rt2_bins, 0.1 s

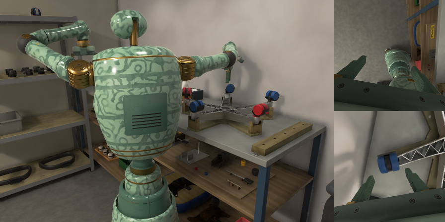R 424 -687 194, -1 -1 -100, -81 59 0, 76. L 402 224 322, 0 0 -100, -3 -100 0, 110. Base. Camera -1077 185 495, 92 -27 -29, -28 -96 -2

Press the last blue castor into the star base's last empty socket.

0 128 129 130 128 128 128 80 128 128 128 128 128 128 0 128 128 128
